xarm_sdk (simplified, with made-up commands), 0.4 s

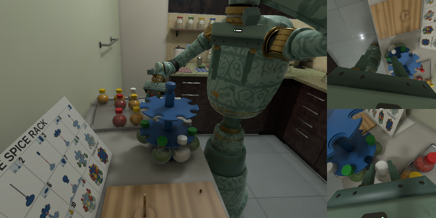R 502 -5 143, 47 59 -66, 78 -62 0, 35. L 422 403 391, 1 0 -100, 75 -67 1, 60. Base. Camera 738 778 510, -33 -84 -42, -94 34 4
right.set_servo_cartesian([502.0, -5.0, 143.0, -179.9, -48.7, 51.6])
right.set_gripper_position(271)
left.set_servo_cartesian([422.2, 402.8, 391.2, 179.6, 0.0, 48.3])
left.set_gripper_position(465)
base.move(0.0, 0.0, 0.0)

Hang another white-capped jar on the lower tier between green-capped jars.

right.set_servo_cartesian([503.8, 31.8, 132.8, -180.1, -48.5, 54.6])
right.set_gripper_position(193)
left.set_servo_cartesian([422.1, 402.7, 391.3, 179.6, 0.0, 48.3])
base.move(0.0, -0.2, 0.0)
